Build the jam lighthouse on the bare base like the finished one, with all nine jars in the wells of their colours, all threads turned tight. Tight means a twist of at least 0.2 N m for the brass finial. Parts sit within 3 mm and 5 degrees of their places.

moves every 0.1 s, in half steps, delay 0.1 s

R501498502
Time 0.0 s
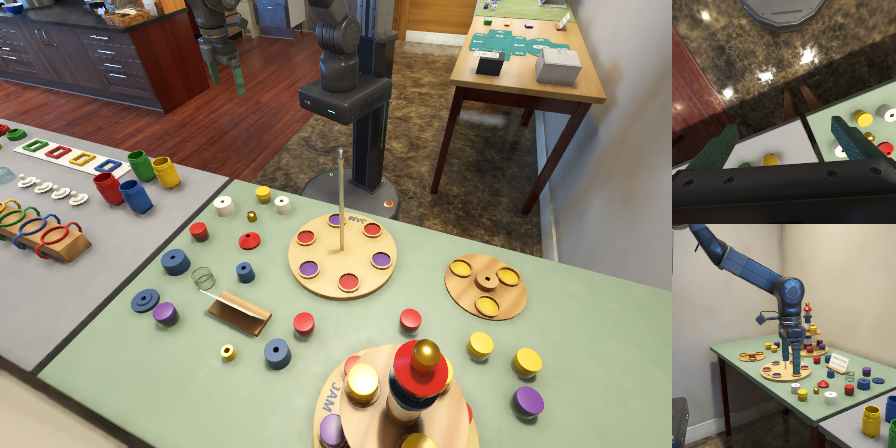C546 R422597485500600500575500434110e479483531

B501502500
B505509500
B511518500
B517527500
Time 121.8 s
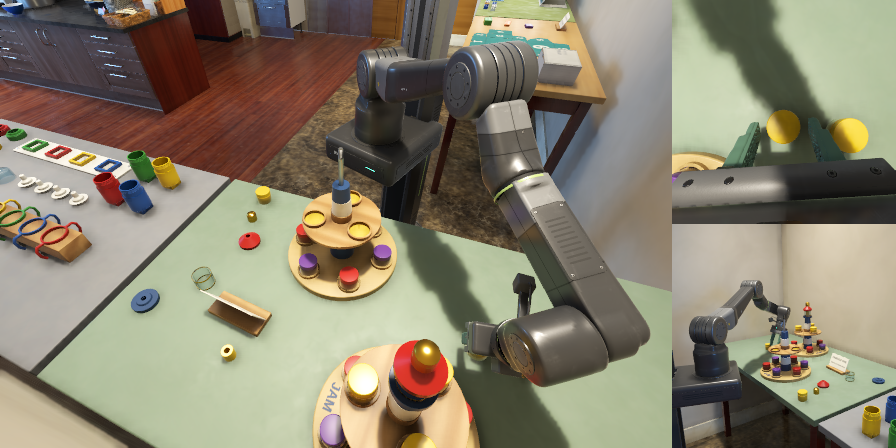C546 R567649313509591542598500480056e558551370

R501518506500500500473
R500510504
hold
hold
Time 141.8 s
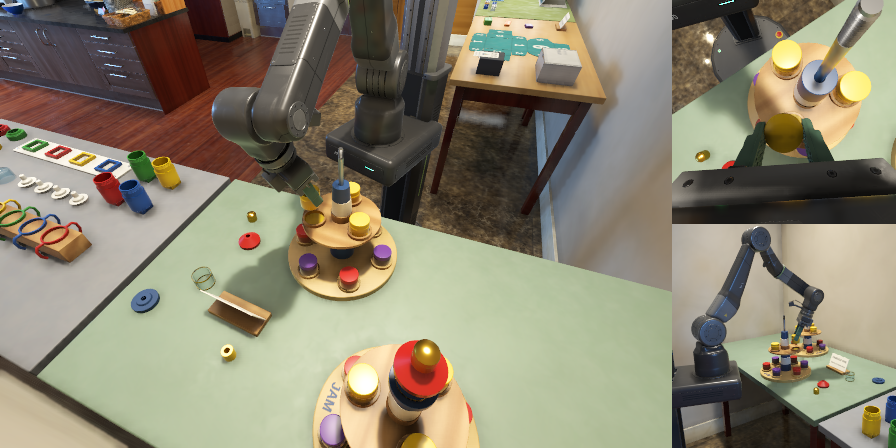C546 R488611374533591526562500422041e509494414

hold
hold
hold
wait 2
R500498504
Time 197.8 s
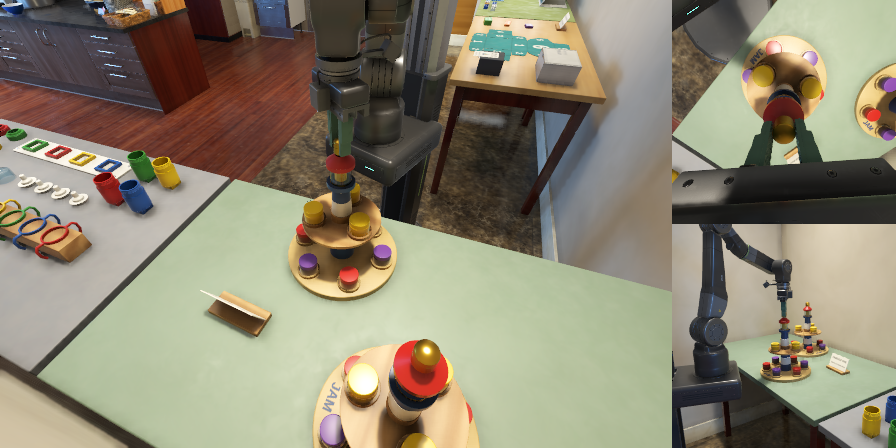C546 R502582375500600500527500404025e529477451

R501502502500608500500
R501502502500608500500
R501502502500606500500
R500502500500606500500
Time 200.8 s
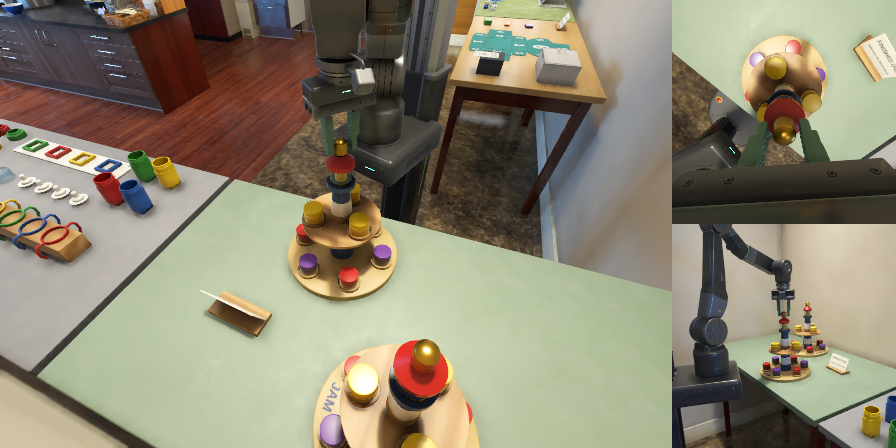C546 R503582375500600500421500439035e529477451

R498498501500388500500
R501498502500388500500
R501498502500388500500
R501500502500388500500
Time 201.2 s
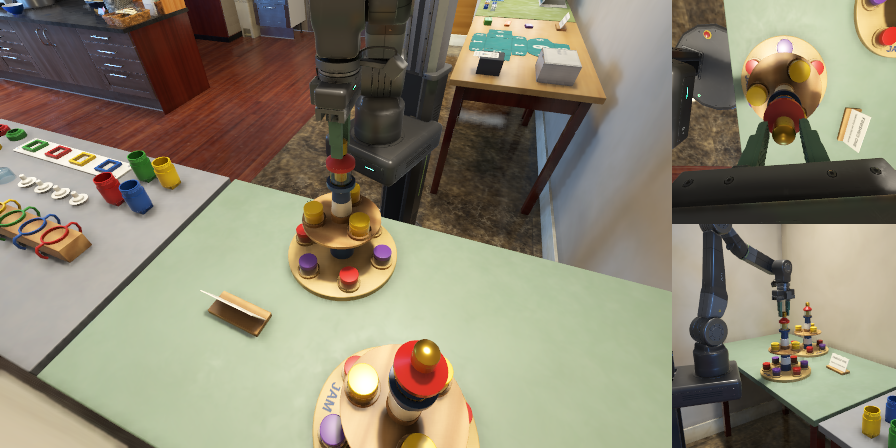C546 R502582375500600500492500400035e529477451

R500500500500388500500
R500500500500388500500
R499500503500388500500
R499500503500388500500
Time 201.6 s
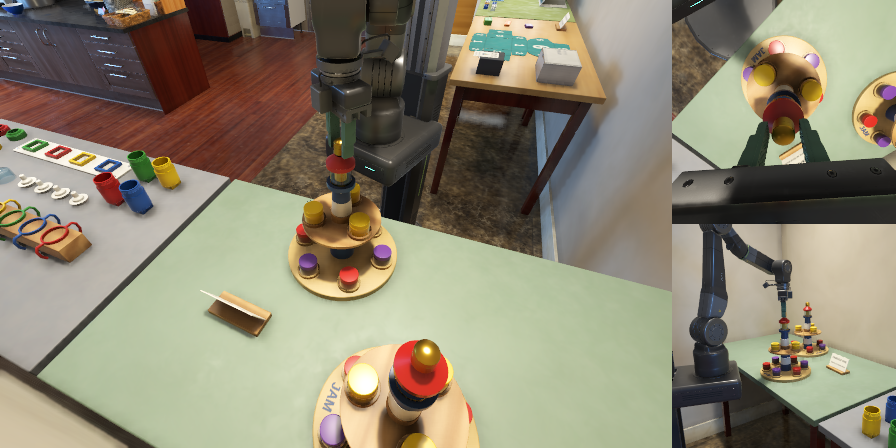C546 R502582375500600500575500434035e529477451

R499498503500388500500
R500498500500388500500
R500498500500388500500
R501500502500388500500
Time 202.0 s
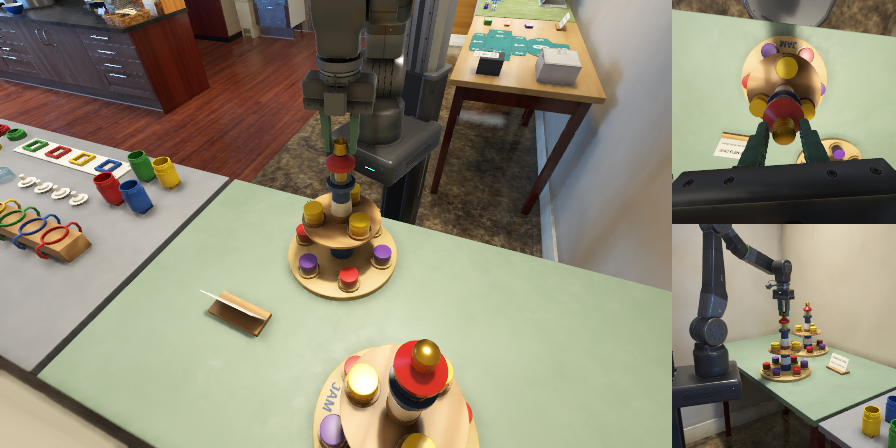C546 R502582375500600500599500511035e529477451

R501500502500388500500
R499500503500390500500
R498500501500390500500
R498498501500388500500
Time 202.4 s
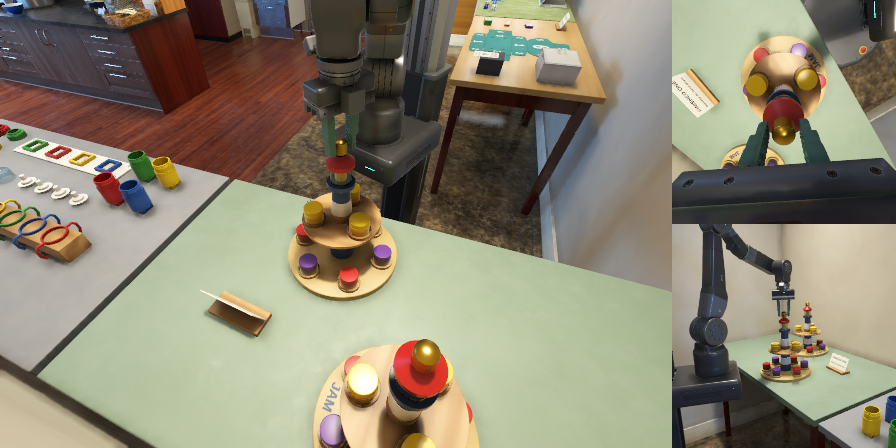C546 R502582375500600500568500574035e529477451

R501498502500388500500
R501500502500388500500
R501500502500388500500
R500500500500388500500
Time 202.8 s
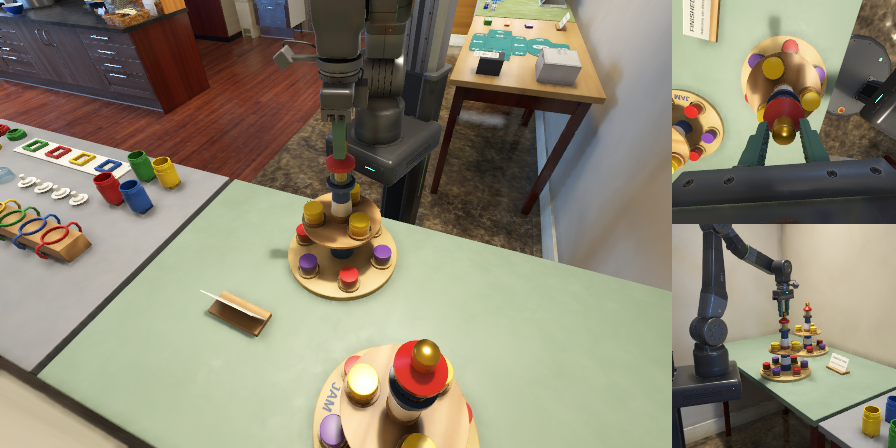C546 R503582375500600500491500600035e529477451

R500498500500388500500
R499498503500388500500
R499498503500388500500
R499500503500398500500
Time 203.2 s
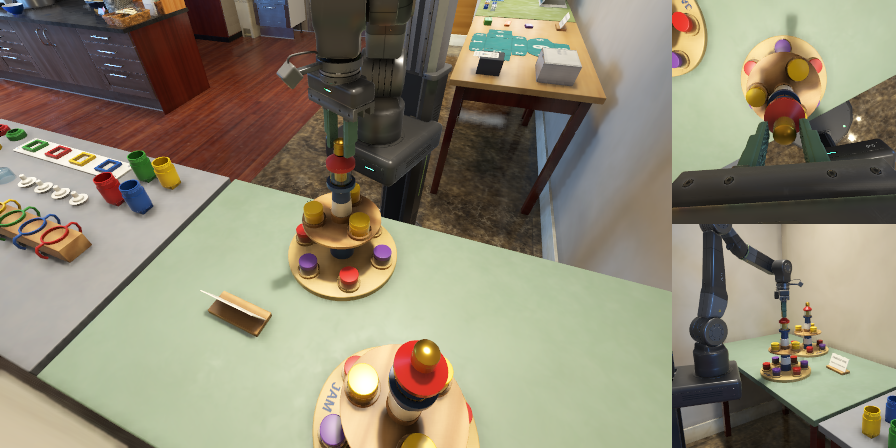C546 R502582375500600500421500561035e529477451

R500500500499438498500
hold
hold
R499500503500500500478
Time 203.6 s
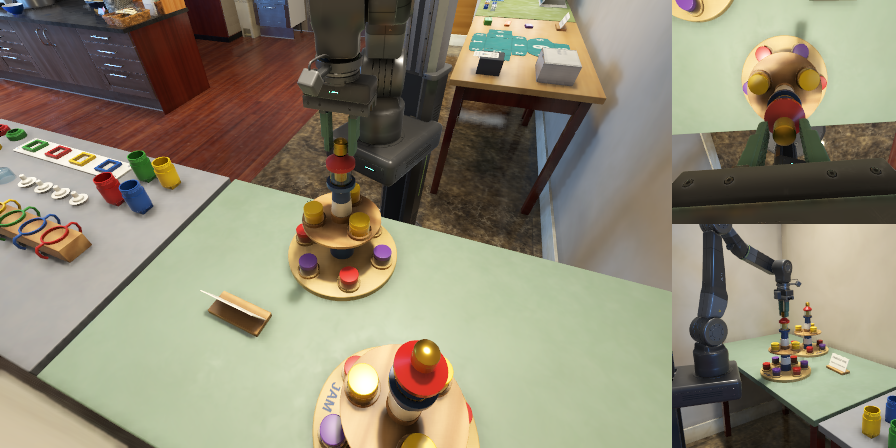C546 R502582375500600500407500537035e529477450

hold
hold
hold
R501498502
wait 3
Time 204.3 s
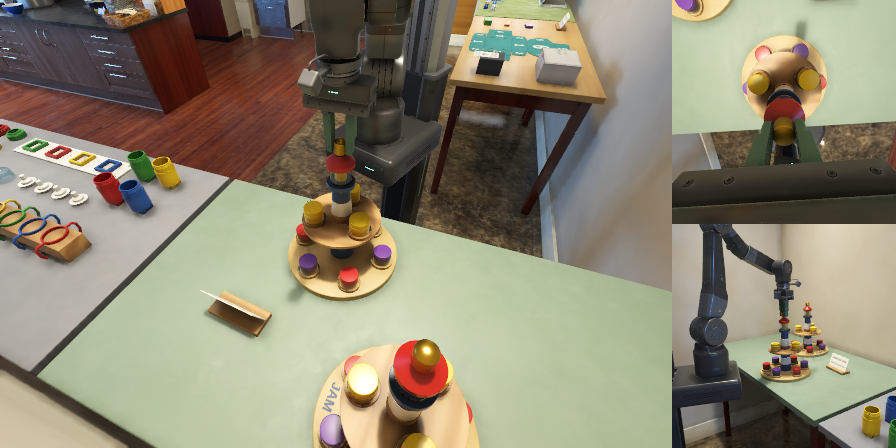C546 R502582375500600500407500537025e529477450

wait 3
R501496502
hold
hold
R501496502498546501500
R501496502500592500500
R501498502500610500500
R503498501500612500500
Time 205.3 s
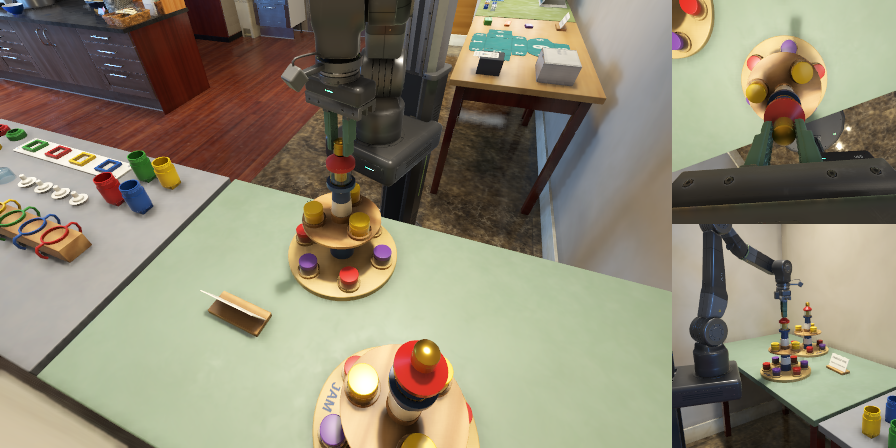C546 R502582375500600500439500579025e529477451

R503498501500612500500
R503498501500612500500
R503498501500612500500
R503498501500612500500
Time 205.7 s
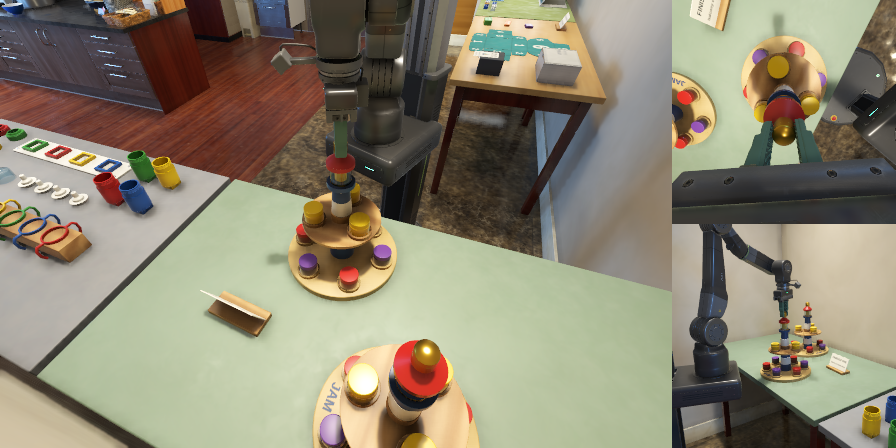C546 R502582375500600500517500599025e529477451

R503498501500612500500
R503498501500612500500
R503498501500612500500
R503498501499612498500
